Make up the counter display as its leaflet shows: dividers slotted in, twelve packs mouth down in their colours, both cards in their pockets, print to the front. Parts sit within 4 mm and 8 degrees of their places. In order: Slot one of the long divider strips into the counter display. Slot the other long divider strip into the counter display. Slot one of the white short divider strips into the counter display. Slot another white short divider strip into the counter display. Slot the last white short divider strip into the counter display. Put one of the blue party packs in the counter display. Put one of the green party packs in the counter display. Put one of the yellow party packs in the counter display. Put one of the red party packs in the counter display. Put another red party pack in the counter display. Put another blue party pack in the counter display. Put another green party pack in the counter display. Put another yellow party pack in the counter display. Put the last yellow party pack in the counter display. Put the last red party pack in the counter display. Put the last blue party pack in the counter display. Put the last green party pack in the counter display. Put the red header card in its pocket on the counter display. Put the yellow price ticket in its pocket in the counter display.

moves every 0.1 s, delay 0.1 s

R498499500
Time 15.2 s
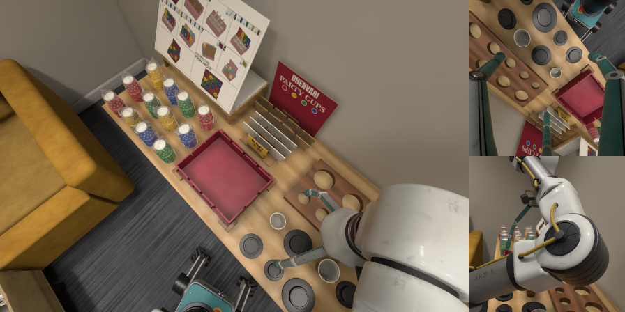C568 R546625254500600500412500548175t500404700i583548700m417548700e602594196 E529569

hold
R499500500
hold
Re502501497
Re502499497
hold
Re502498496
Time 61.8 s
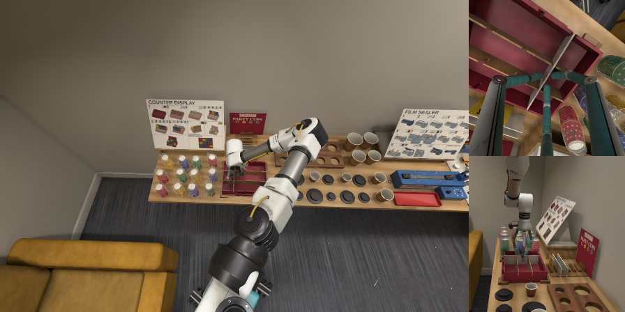C559 R502786389498600501400498506022t500483700i515509700m485509700e571655363 E441560

R520484550499543500500
R521489555499550500500
R523492557499553499500
R523493556499553499500
R523493556500554499500
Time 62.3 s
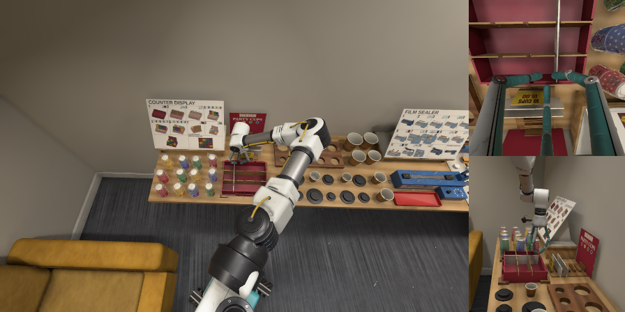C559 R509781409499600500420499560023t500483700i515509700m485509700e570654363 E441560

R522493556500554499500
R522493556501554499500
R520502550501546499500
R516518539501533499500
R510529524501518499500
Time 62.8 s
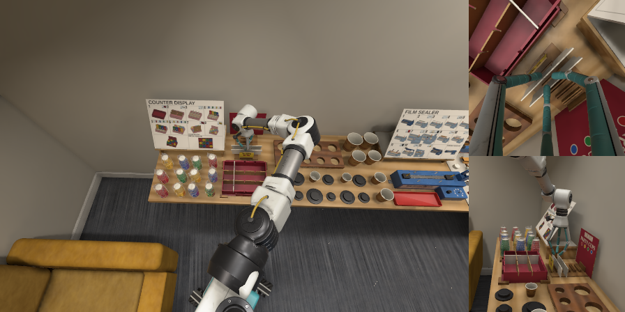C559 R519779433500600500487500599023t500483700i515509700m485509700e563657367 E441560

R505531511e468516514
R502522502501502500500
hold
hold
hold
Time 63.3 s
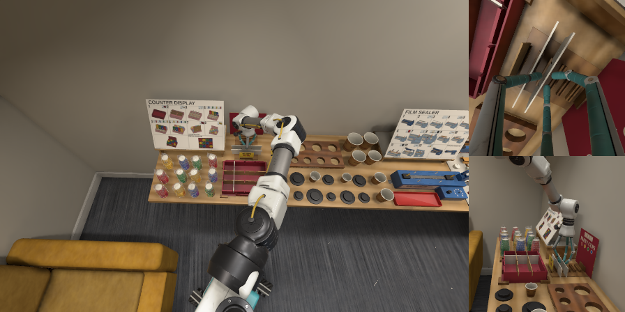C559 R521790440500600500503500600023t500483700i515509700m485509700e553662371 E441560

hold
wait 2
R501498497
R501498496
hold
hold
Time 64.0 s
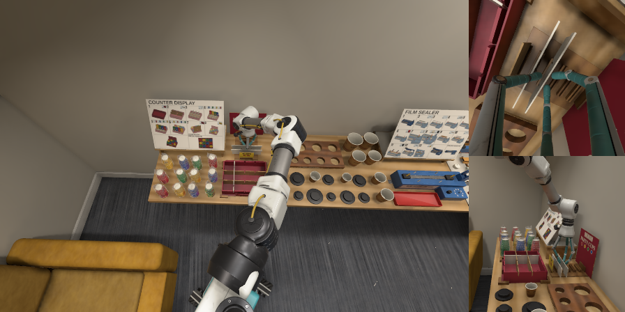C559 R521790440500600500503500600023t500483700i515509700m485509700e553662371 E441560

hold
Rt500503500i497498500m503498500
Rt500505500i495497500m505497500
Rt500505500
Rt500505500i495497500m505497500
Rt500505500i495497500m505497500
Rt500505500m505497500
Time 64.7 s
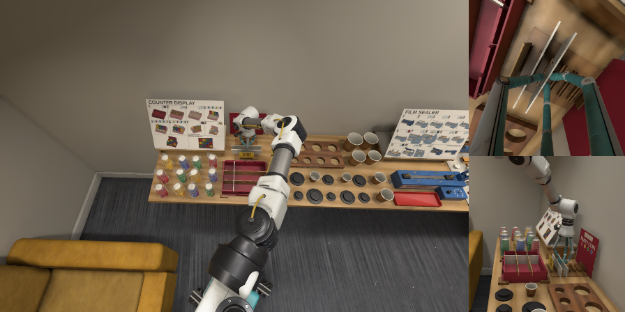C559 R521790440500600500503500600011t500488700i510506700m490506700e553662370 E441560

Rt500506500i495497500m505497500
Rt500500499i499499500m505497500
Rt500510496i488493495m511492495
Rt500519492i478486488m522486488
Rt500526488i470482482m528482482
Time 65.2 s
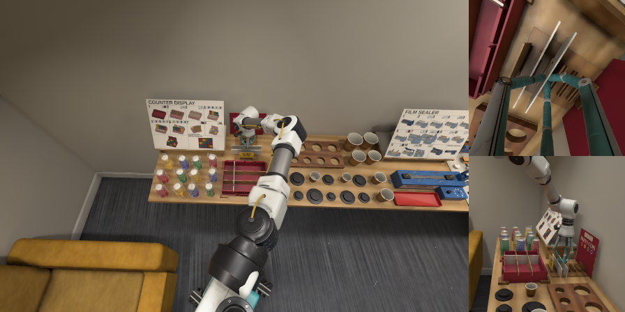C559 R521790440500600500503500600002t500491700i506504700m495504700e553662371 E441560

Ri472482483
R500496497t500525489i471482484
R500486497t500524490m527481484
R500474496
R500457493
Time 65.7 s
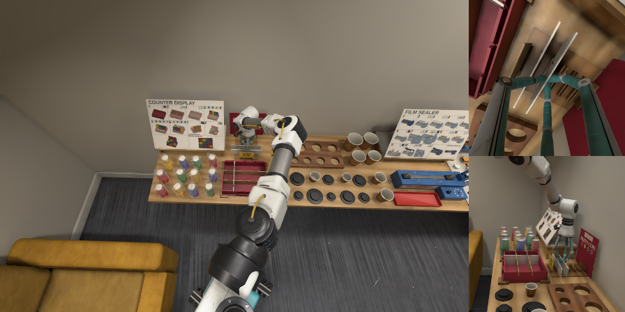C559 R521789439500600500503500600000t500494698i504504699m497504699e554661370 E441560

R500447488500498500500
R498451475499485500500
R497463461498470500500
R495480448498456501500
R494490443497449501500e528493482
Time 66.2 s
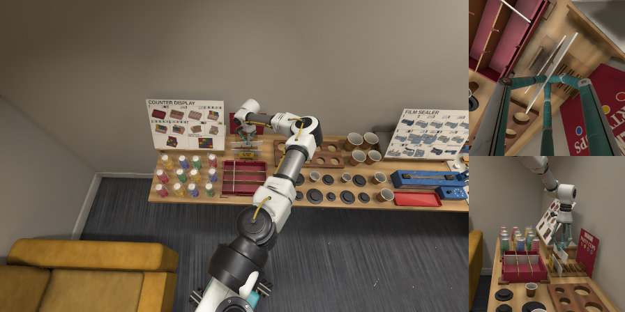C559 R521771433500600500488500599000t500494698i504504699m497503699e567655364 E441560

R495497440497446502500e525496483
R494499440497445502500m527480484
R494499440497444503500
R494500439497444503500
R495501441498446503500e516494486
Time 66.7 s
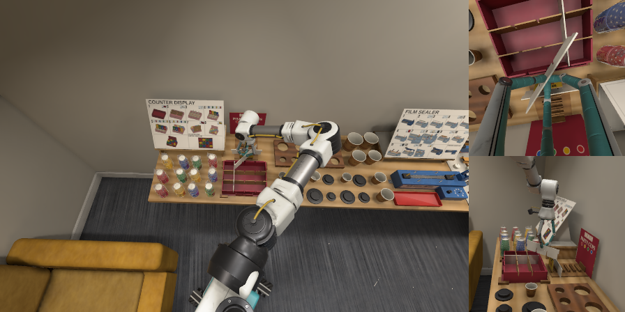C559 R518769408499600496421502561000t500494698i504503699m497503699e579651356 E441560

R495504445498451503500
R496508459498466503500
R498512474m528482483
R499510489
hold
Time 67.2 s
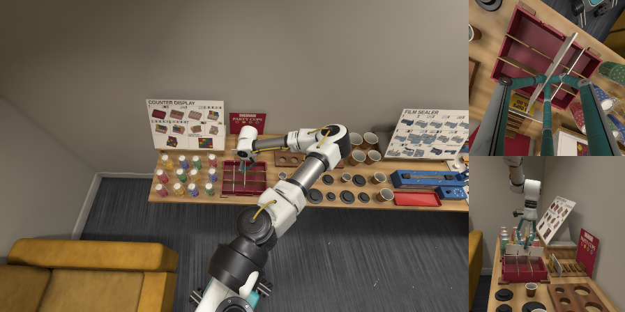C559 R516773388498600493400499503000t500494698i504504699m497504699e584650352 E441560

hold
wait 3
R499499499
R499499500
hold
hold
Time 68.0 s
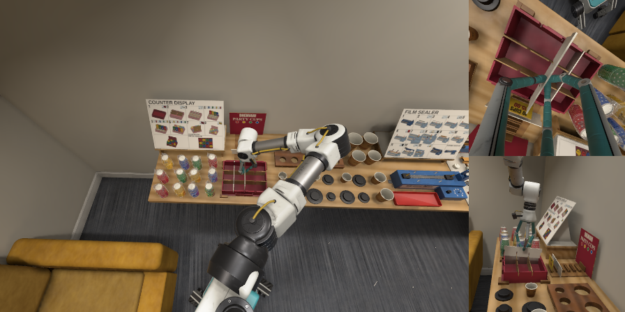C559 R516774387498600493400499503000t500494698i504504699m497504699e583650352 E441560

hold
hold
R500507499
R501515499
R501522499
R501523500501500500500
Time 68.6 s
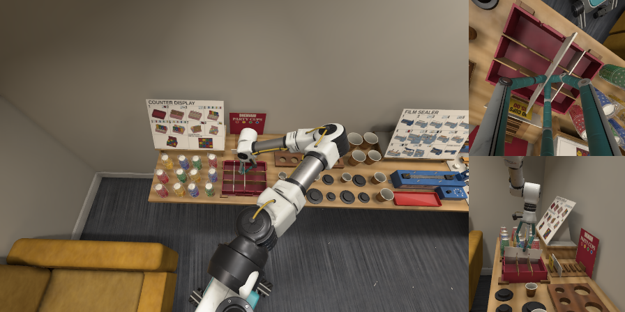C559 R516776388498600493400498503000t500494698i504504699m497504699e582650353 E441560

R501519502
R500515504
R500514501503500500500
R500515496505500500500
R499517495507500500500i471482484
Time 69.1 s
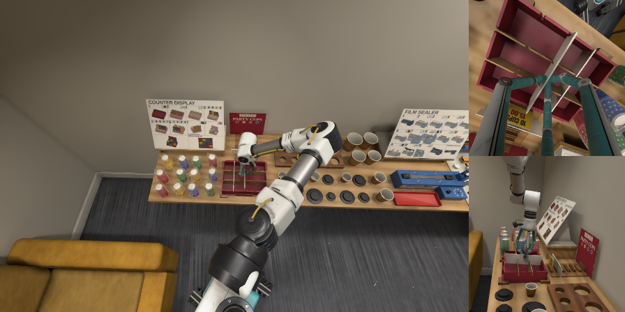C559 R517784389498600493400499503000t500494698i504504699m497504699e578652357 E441560

R500519496
R500514497503500500500
R500507498
hold
hold
